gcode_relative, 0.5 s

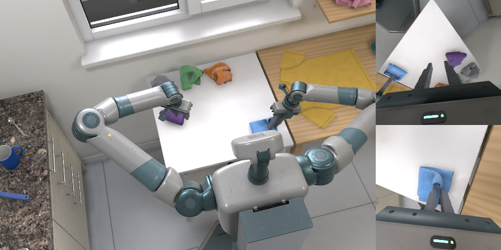R 458 -226 817, -1 38 -93, 3 -93 -38, 13. L 518 180 1002, 21 -15 -97, 57 82 0, 40. Base. Camera -485 254 2536, 52 -5 -85, -22 -97 -8

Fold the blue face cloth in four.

T1 G91 G1 X0.0 Y-1.3 Z1.1 A0.0 B0.0 C0.5 S50.1
